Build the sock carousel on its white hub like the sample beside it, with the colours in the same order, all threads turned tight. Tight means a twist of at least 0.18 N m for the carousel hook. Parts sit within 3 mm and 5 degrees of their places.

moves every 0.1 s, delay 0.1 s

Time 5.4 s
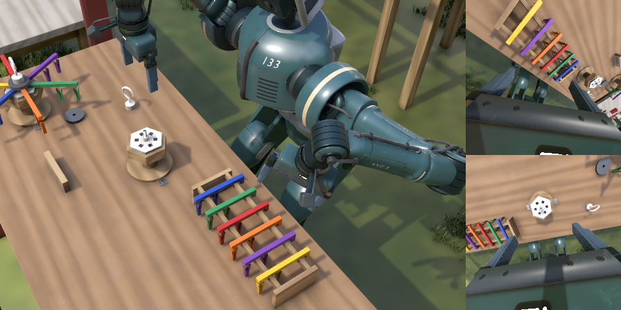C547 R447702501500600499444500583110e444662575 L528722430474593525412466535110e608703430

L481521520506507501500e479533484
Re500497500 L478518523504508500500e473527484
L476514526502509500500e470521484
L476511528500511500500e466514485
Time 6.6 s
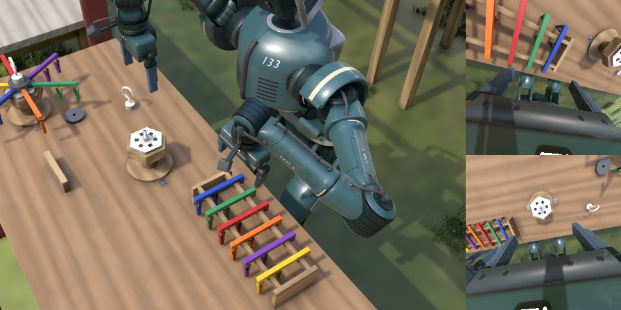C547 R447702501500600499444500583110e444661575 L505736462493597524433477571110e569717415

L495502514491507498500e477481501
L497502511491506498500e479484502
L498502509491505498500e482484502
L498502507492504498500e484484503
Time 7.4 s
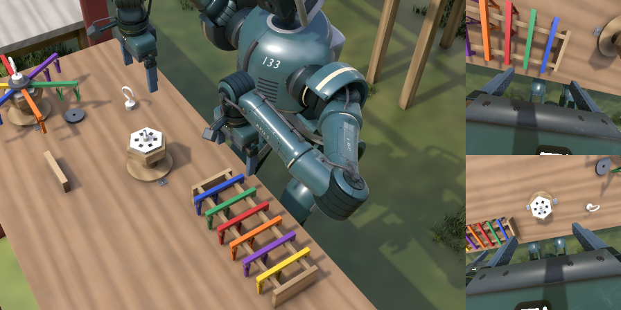C547 R447702501500600499444500583110e444662575 L503737469500600501443499582110e553705416

hold
L500500500
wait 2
R497500501498502502472 L501504500500500499460
R491500504497507505500 L501510501500500499460
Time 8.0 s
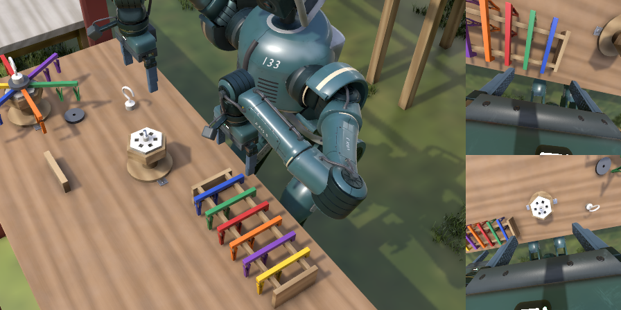C547 R447702501500600499444500583110e444662575 L502737469500600500444499583110e552704417

R479500511497517507500 L500522501500500500460
R466501518497528507500 L500531500499500500460
R453507525498538507500 L501532500499500500460
R446515531499545507500e499500521 L500526500500500500460
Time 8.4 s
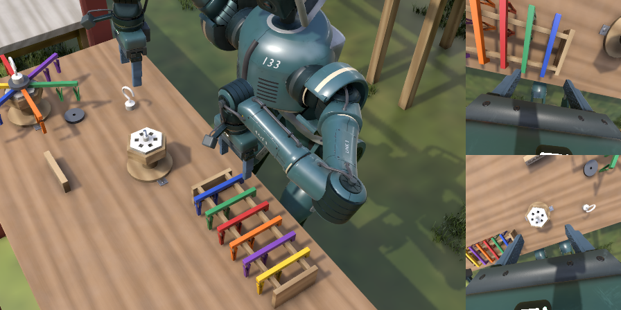C547 R438702505490599496465500594082e444661582 L503746470500600500444500583082e553708416

R443530534500548508500e497503518 L500516500500500500460
R442543535502549508500e492508512
R442553536503550507500e481521505 L500501500
R444557535504549507500e473533501
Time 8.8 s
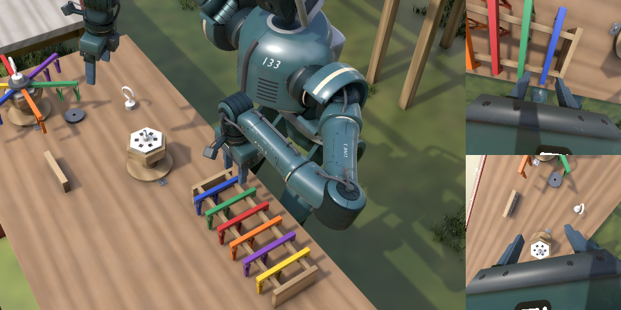C547 R414714520480598507533500594082e442663589 L503753470500600499444501583046e553712416

R449559533505545506500e471539497
R456559529506539505500e474540493
R470558521506528505500e478539492
R482556512506516504500e484533489
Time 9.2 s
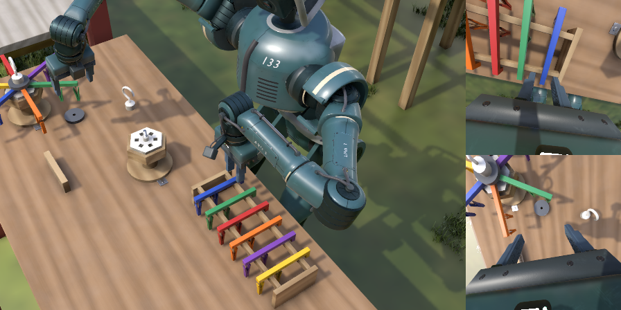C547 R393739534484595527584499554082e431678588 L503753470500600499444501583033e554712416

R492547505506507504500e489526488
R497536502507502504500e492523489
R500521501507500503500e495516491
R500509501506499503500e498506490
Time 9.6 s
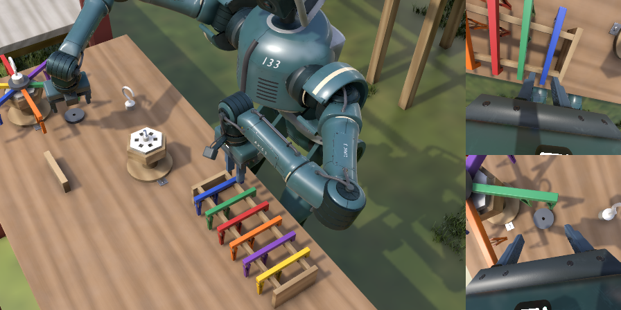C547 R388759538483591538591500540082e426690584 L503754470500600499444501583033e554712416

R500501501506499503500
R500499501506500503500
R499499501504500502500
hold
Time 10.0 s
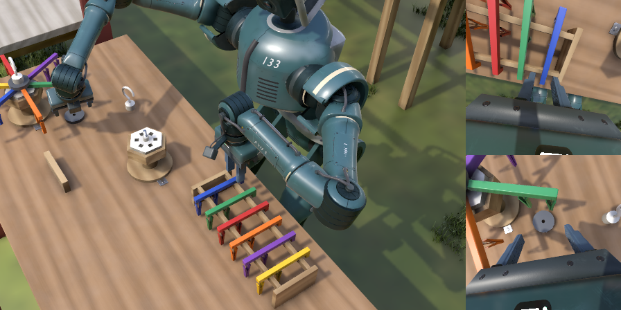C547 R388761538479586547591500541082e425692580 L503753470500600499444501583033e554712416

hold
hold
R499502503 L499501501500501500500
R498505506 L499502502500502500500
R496511509 L499505502
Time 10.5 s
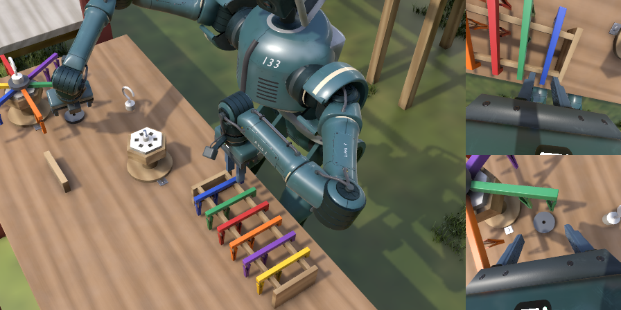C547 R387761539478585548591500541082e425692579 L503754470500600499444501583033e553712416

R495516511 L500508501
R494520513e495514508 L500510500
R494522514e495517512 L500511500
R495520511e496515510 L500510500
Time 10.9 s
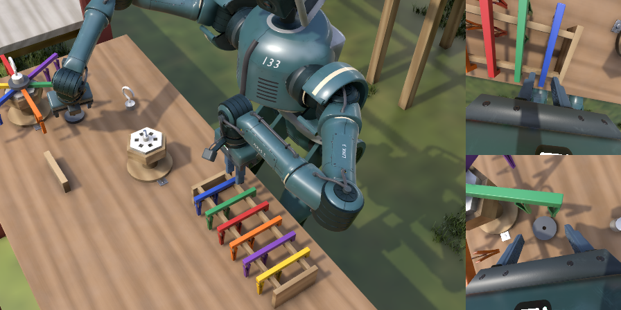C547 R385768543478585548591500541082e424695582 L503757470500600499445501584033e553713416

R496516508500500500488 L500507500500500500488
R498509505 L500504500
R499504503 L500502500
L500501500
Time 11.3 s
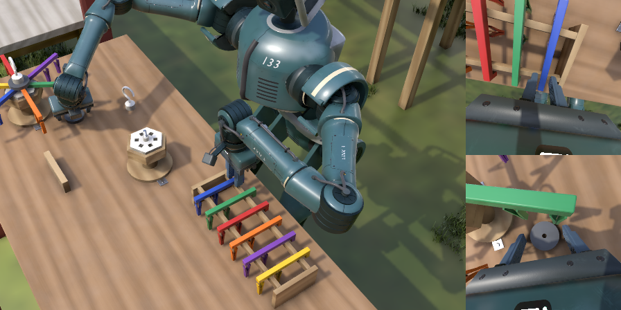C547 R384774547479585548591500541070e423700585 L502760470501600499445501584021e553715416

hold
hold
R500500499500500500460 L500500500500500500480
R500500499500500500460
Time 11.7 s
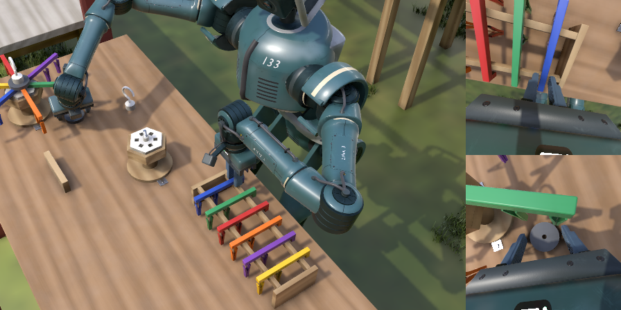C547 R384775547479585548591500541070e423700585 L502760470501600499446501584021e553715416

R500500500500500500460
R500500500500500500460
R500500500500500500460
R500500500500500500490
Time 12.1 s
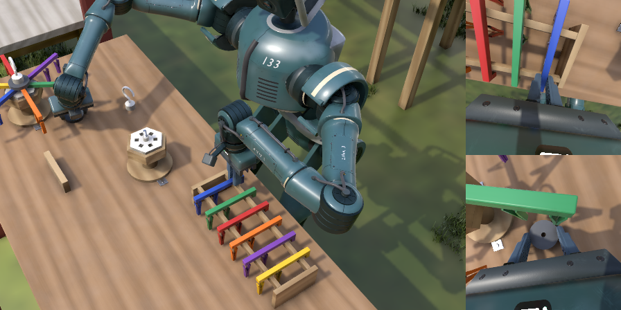C547 R384775547479585548591500541052e423700585 L502760470501600499446501584011e553715416

R500500500500500500490
R500500500500500500490
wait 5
R500497499 L500496500
R501493497 L500489500
R504484492 L499475500
R506476487 L496462501e494477502
R507469484 L487451504500497500500
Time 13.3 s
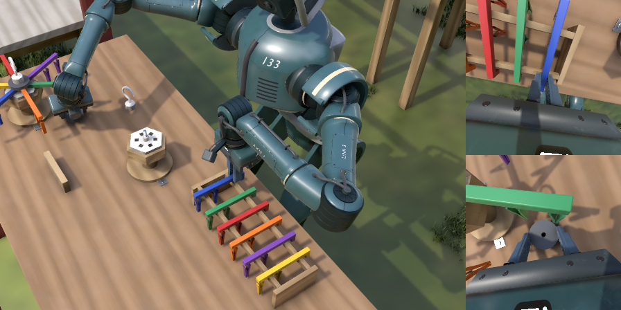C547 R384772546479585548591500541052e423699585 L502755470500600499445501584011e553713416

R507465485 L476447507500494500500e474465510
R504458490 L461451510500490500500e466460516
R503453496 L449459513500487500500e462456523
R505448504 L442473516500486500500e458466527
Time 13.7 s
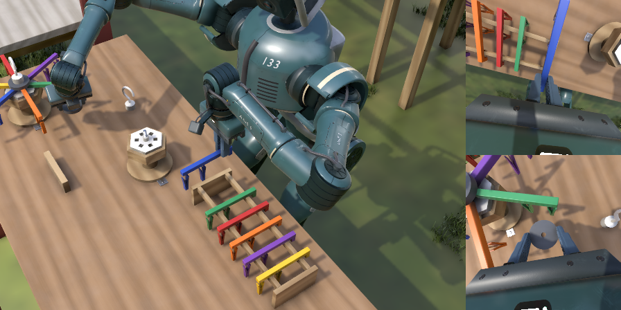C547 R387756540479585548591500541052e425692582 L492734473501600500439501579011e542698420

R510448512 L439487517500485501500e455480529
R520454523 L438497516500485501500e455490530
R529464534 L439501516500485501500
R536479542e511489548 L441506516500485501500
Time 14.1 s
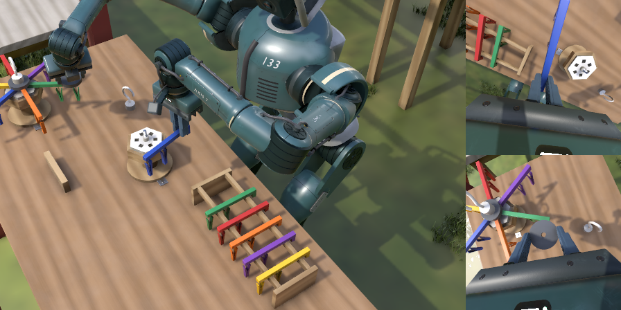C547 R392735544478585547591500541052e429682589 L467726480501600500423501564011e523687433

R539491545501500500500e516489549 L444513514500486501500
R540498545e517494548 L455526511499489501500
R537500542e515503545 L469537507499492501500
R530501534 L483539504500496501500
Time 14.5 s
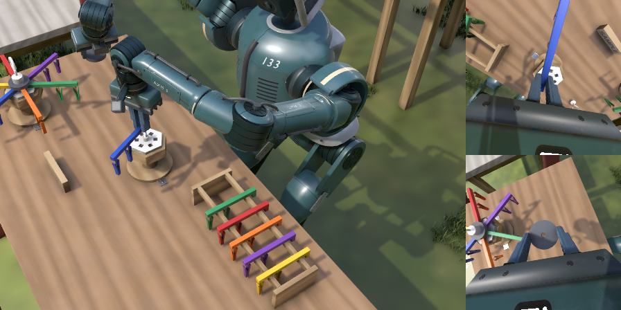C547 R408729562478585547591501542052e435678610 L445731486501600500412501547011e507689446

R521502524 L493534501
R512502513 L498521499
R505503506500501500500 L500510499
hold
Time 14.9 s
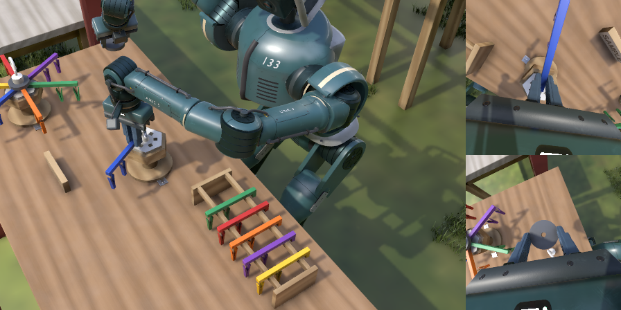C547 R417730573478585547591500541052e438682622 L440744487501600500410501544011e504695447

L500501500
hold
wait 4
L500501501
L501501503
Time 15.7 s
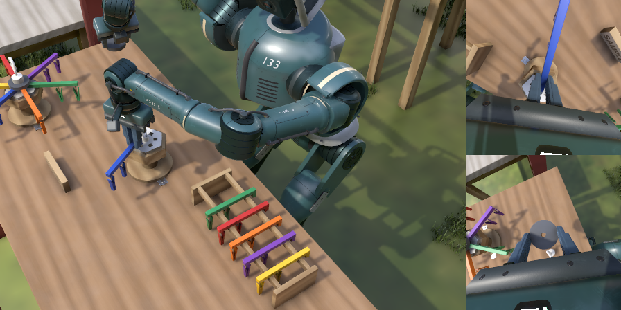C547 R418730574479585548591500541052e438682622 L440745487501600500410501544011e504696447

L501502505
L500504503
L500506501
L500506500
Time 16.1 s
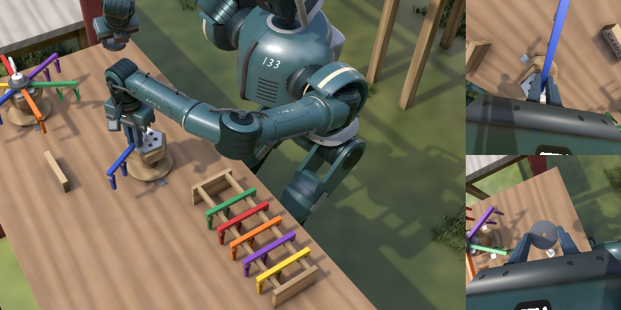C547 R418730574479585548591500541052e438682622 L440746488501600500410501544011e504696447

R501500500 L500506500
L500506500
R500500500 L500506500
L500505500
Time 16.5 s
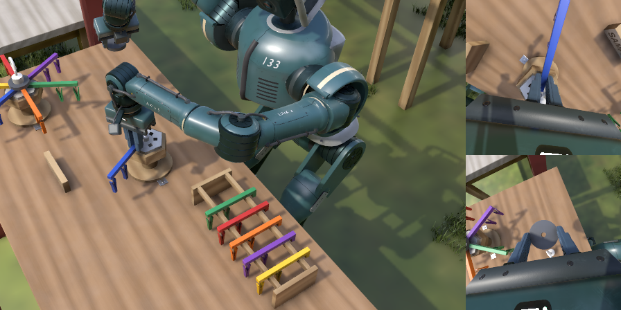C547 R418730574479585548591500541052e438682622 L440749488501600500410501544011e503698447

L500505500
L500506500500500500511
L500505500
hold
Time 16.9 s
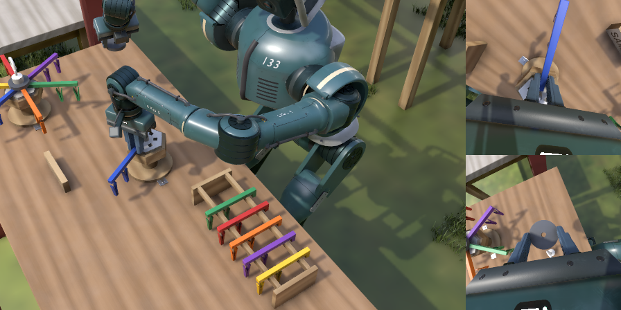C547 R418730574479585548591500541052e438682622 L440752488501600500410501544019e503699447

hold
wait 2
L501495500
L503488499
L510478496500502501500
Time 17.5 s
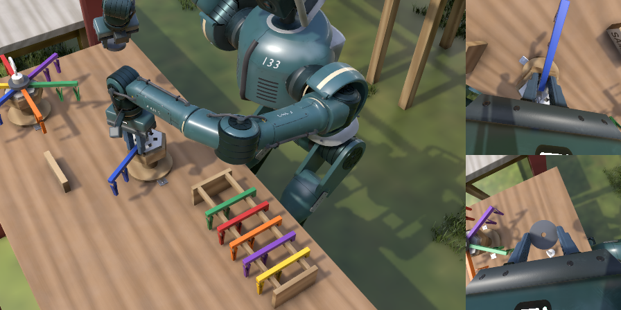C547 R418730574479585548591500541052e438682622 L441750488501600500410501544022e503699447

L519473492500504501510e516483487
L533477486500507500500e526486477
L545487481500510499500e533493470
L552495478500511499500e541499465
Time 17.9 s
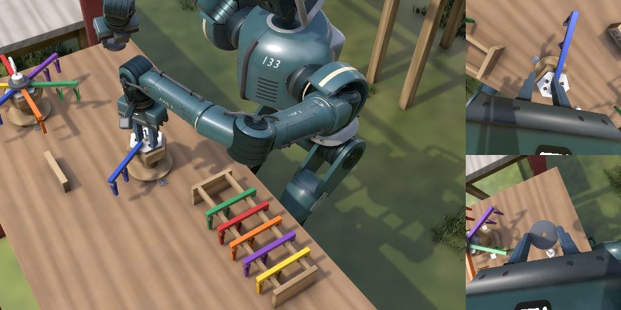C547 R418730574479585548591500541052e438682622 L451741484500600500414500551032e510693441

L556499477500512500500e546501466
L558500477500512500500
L558500476500512499500
L558501476500513499500
